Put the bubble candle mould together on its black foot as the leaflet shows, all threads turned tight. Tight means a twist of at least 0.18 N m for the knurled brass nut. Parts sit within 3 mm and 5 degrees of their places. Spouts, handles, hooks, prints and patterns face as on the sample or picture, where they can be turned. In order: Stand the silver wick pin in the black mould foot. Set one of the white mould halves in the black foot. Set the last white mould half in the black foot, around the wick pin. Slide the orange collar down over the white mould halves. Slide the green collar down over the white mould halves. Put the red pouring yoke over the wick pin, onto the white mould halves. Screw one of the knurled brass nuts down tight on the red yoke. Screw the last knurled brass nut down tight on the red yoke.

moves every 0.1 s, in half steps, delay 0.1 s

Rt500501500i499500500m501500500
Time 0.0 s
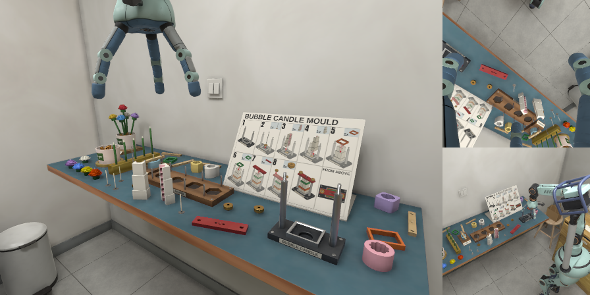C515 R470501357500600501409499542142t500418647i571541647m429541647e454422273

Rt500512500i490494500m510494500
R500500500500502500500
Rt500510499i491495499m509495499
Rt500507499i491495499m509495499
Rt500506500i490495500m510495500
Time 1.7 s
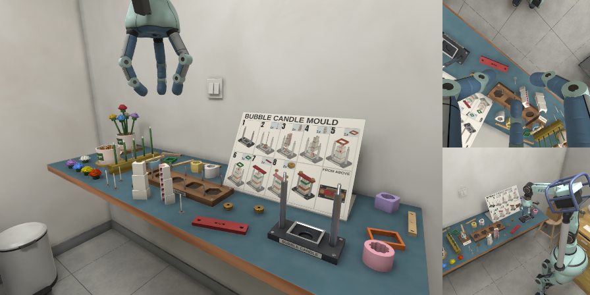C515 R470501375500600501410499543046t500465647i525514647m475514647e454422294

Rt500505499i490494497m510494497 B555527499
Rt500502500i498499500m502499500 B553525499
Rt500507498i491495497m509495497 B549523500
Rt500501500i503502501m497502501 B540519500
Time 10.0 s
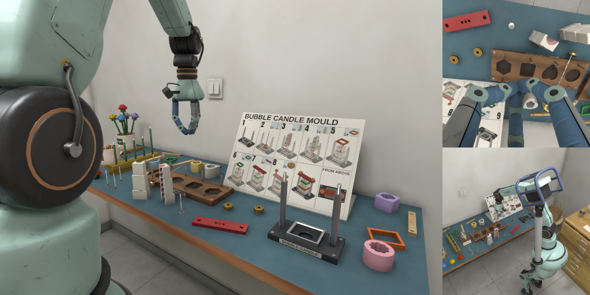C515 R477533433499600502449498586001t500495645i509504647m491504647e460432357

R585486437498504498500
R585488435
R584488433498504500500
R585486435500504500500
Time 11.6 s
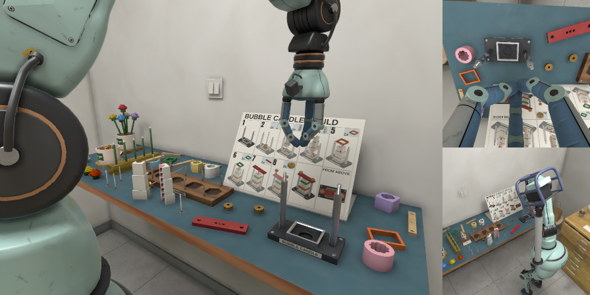C515 R545536382499600501458498591001t500495645i509504647m491504647e481431342

R519606488
R511604495500504500500
R506598497
R502586498502502498500
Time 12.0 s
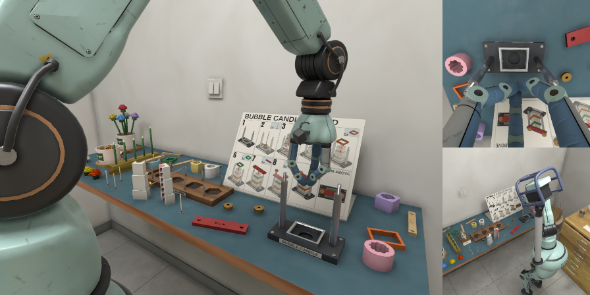C515 R548556380498600500460499592001t500495645i509504647m491504647e489437346

R500570498502502498500
R498550500
R500534500
R500518500
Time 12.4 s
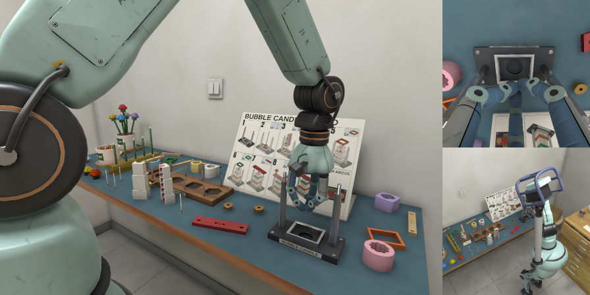C515 R548571380499600501461499592001t500495645i509504647m491504647e497444351

hold
hold
hold
R500476500t500489502i506504500m494504500
R500450500
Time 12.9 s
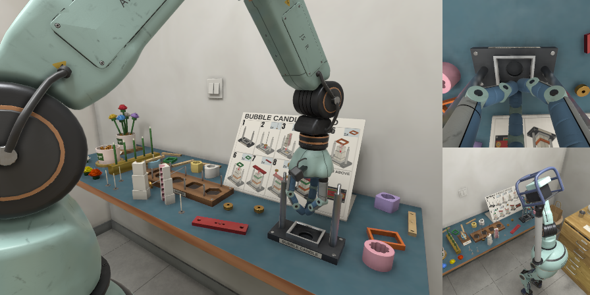C515 R548571380499600501461499592001t500494645i509504647m491504647e496444350

R500422500t500491501m495504500
R498404500
R493402505498502500500
R484416514498506500500
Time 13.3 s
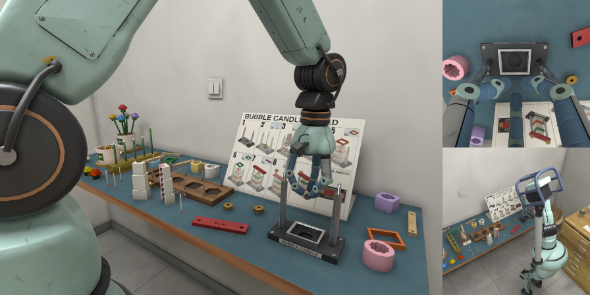C515 R548556380500600501461499592017t500483647i514508647m486508647e490438346

R460436537500520502500
R437456558500534502500
R422474570498550500500
R418488573498564500500
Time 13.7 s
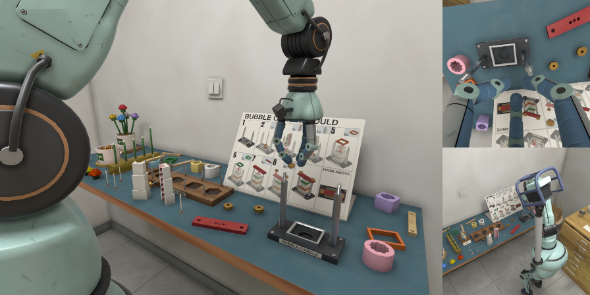C515 R538541389500600501479499598017t500483647i515508647m486508647e478431345

R416498573500570500500
R418506573500570500500
R416512573500572502500
R418518573500570502500
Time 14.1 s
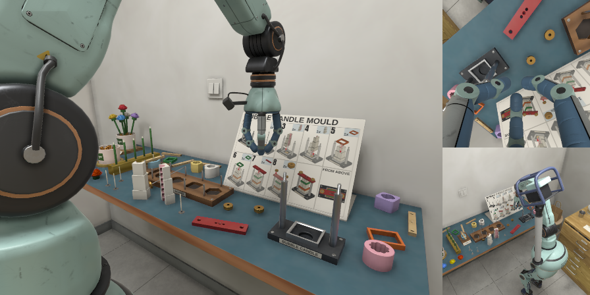C515 R520540405500600500530500595017t500483647i515508647m486508647e472431349

R418522573502572500500
R418526573502572500500
R420526573500570502500
R420530573500572502500
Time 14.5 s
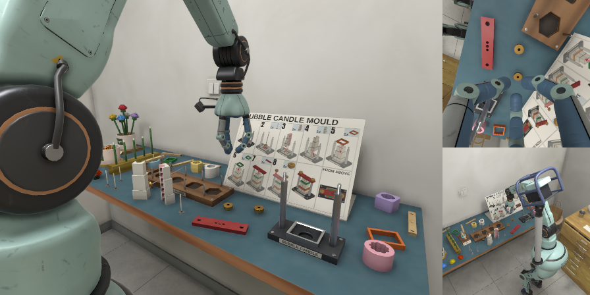C515 R502545421500600500574500567017t500483647i515508647m486508647e469435358

R422532570502572500500
R420534571502570500500
R422534570502570500500
R422534570500572500500
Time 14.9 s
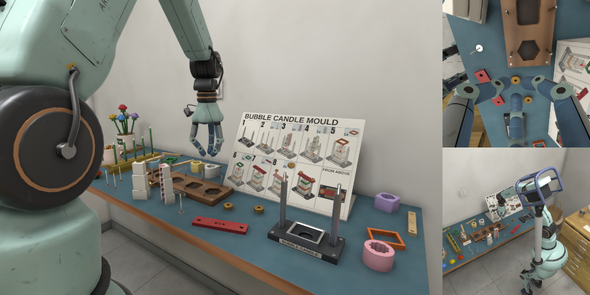C515 R484552436500600500598500520017t500483647i515508647m486508647e464441369

R422532570500572500500
R420534571502572500500
R420532571502570500500
R420532571502570500500
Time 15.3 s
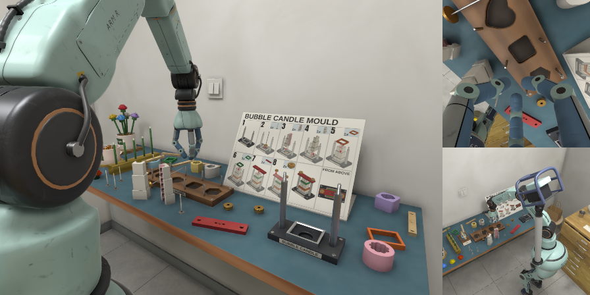C515 R469558450500600499597500474017t500483647i515508647m486508647e460448378

R422530570502570500500
R428528566502566500500
R442522552502552500500
R460514535502536500500
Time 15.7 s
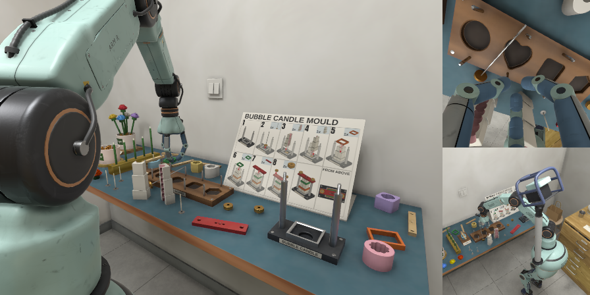C515 R452565465500600499571499430017t500483647i515508647m486508647e453460389

R482506516502518502500
R495502505
hold
R500500500500500500500
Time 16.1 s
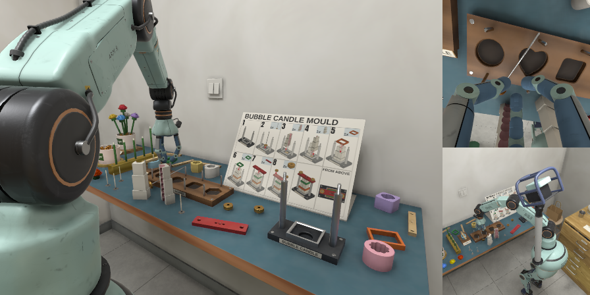C515 R447567470500600500559500419017t500483647i515508647m486508647e450464392

hold
R502504500
R502518500
R500534500
R500550500
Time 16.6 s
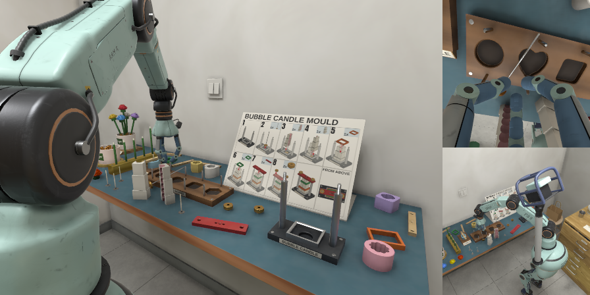C515 R447569470500600500559500419017t500483647i515508647m486508647e450465393

R500560500
R500554500
R500542500
R500532498
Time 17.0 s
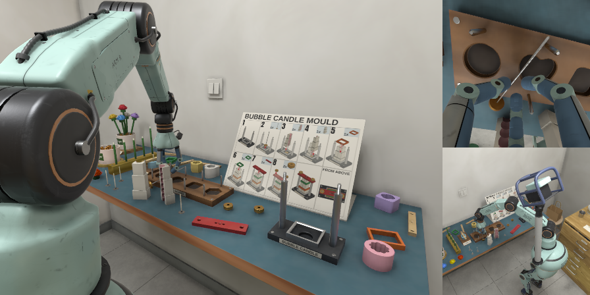C515 R447580470500600500559500419017t500483647i515508647m486508647e450471396

R500522500
R500512500
hold
hold
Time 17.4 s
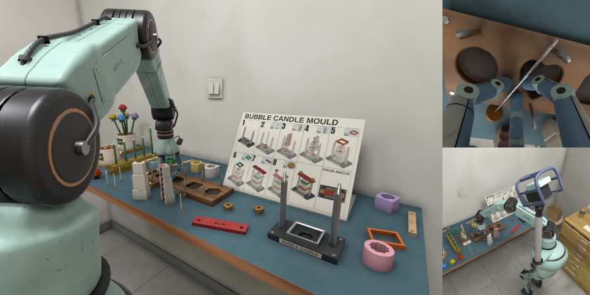C515 R447585470500600500559501419017t500483646i515508647m486508646e450474397

Rt500504500i495497499m504498500
R500504500500500498500
Rt500505500i495498500m504497500
Rt500504500i496498500m504497500
Rt500499500i496498500m504497500
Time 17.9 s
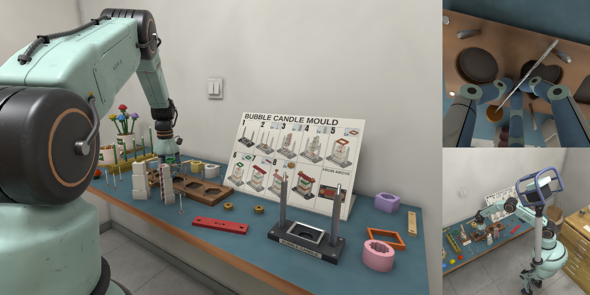C515 R447585470500600501559500419008t500488646i510506647m489506646e450473397

Ri496497500m504498500
Ri500500499m504498500
Rm504498500
Rt500502499i496498498m503499498
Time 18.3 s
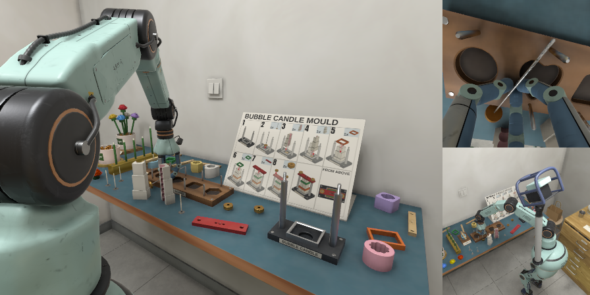C515 R447585470500600501559500419004t500486646i508504647m493504647e450473397

Rt500506498i491495496m506497496
Rt500507497i490495495m506496495
Rt500505498
hold
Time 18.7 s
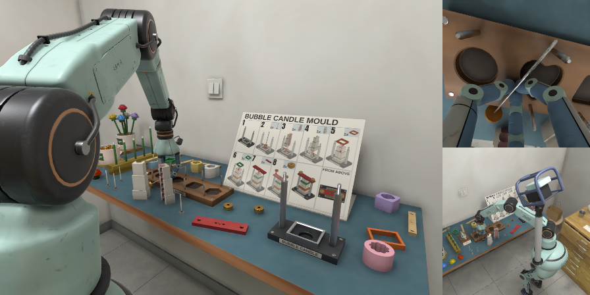C515 R447585470500600500559500419000t500490645i506503646m494502645e450474397

hold
Rt500502499i493497497m506499497
Rt500501502i498500502m502501502
hold
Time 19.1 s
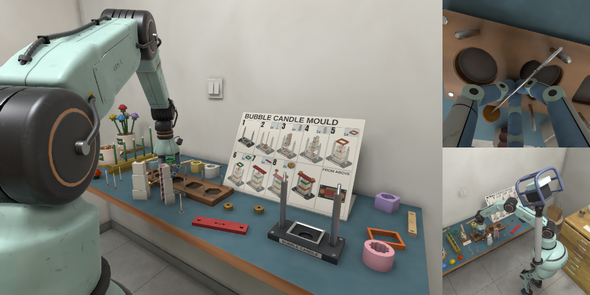C515 R447585470500600500559500419000t500490645i506502645m494501645e450474397

Rt500503501i498500501
Rt500506500
Rt500504498i495498497m505499497
Rt500507496i490495494m510495494
R502506498t500508495i488494493m512494493
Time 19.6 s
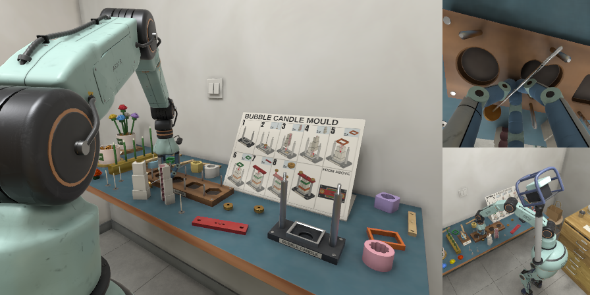C515 R447584470500600501559500419000t500491647i506503647m494503647e450473397

Ri488494494
hold
hold
R496496497
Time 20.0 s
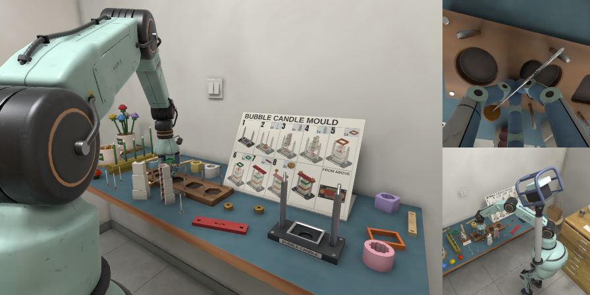C515 R447584470500600501559500419000t500492647i505502647m494502647e450473397

R493486495
R491478495
R489476493t500506498i491495495m509497496
R489478493t500504498i493497496m507498497
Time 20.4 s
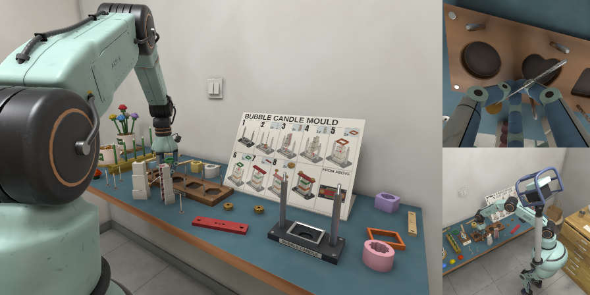C515 R445581469500600500559500419000t500492647i506503648m494502647e449471396

R487478492
R487480492
R485482490
R485482490t500506498i492496496m508497496
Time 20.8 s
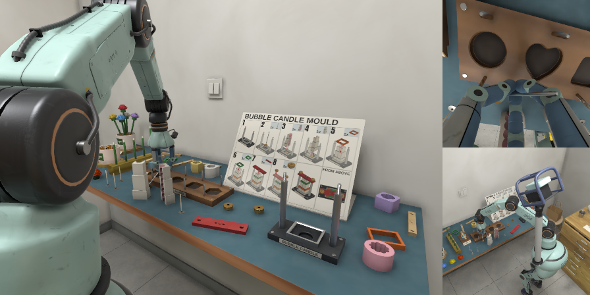C515 R443577467500600500559500419000t500491647i506503648m494502648e448467394

R483482490t500506497i491496495m509496495
R483486490t500507497i491495495m510496495
R485488492t500507496i490494494m511495494
R491492495t500508496i489494493m511494493
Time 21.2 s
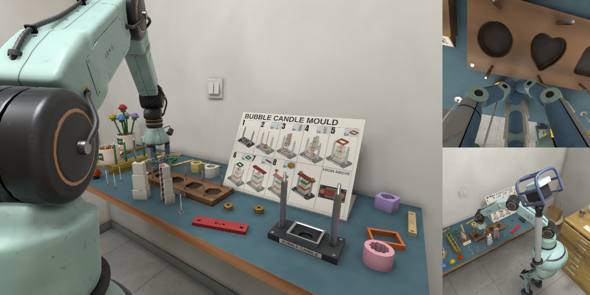C515 R439573464500600500559500419000t500492647i506503648m494503648e446463391

Rt500505498i492496496m508496496
Ri493497496m507497496
Rt500504497i494497496
Rt500504497m507497496
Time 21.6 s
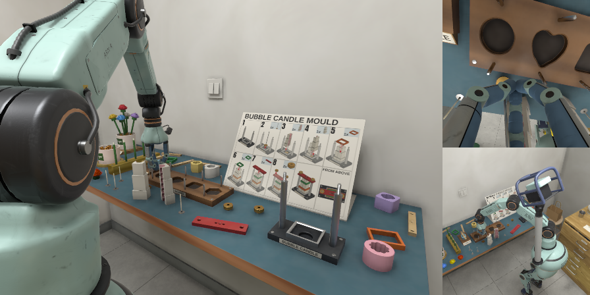C515 R438573464500600500559500419000t500492647i506503648m494503648e446463391

Rm506497496
hold
hold
Rt500504498i494496497
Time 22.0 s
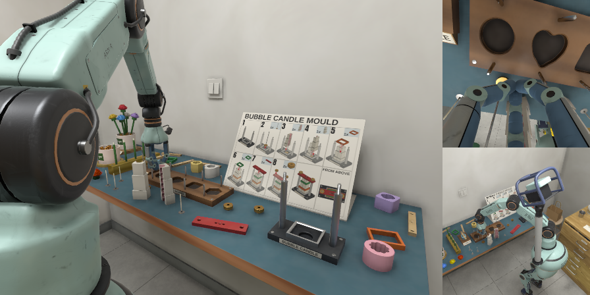C515 R438573464500600500559500419000t500491647i506503647m494503647e446463391

hold
hold
Ri495497497
Rm506497497
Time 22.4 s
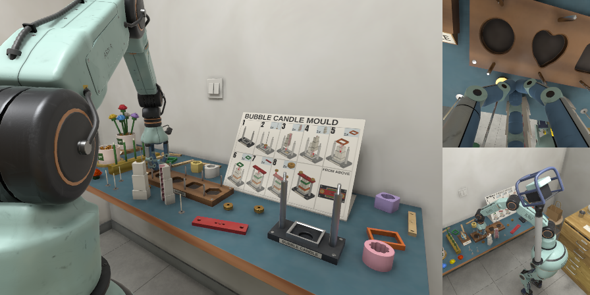C515 R438573464500600500559500419000t500491647i506503647m494502647e446463391

hold
hold
hold
hold
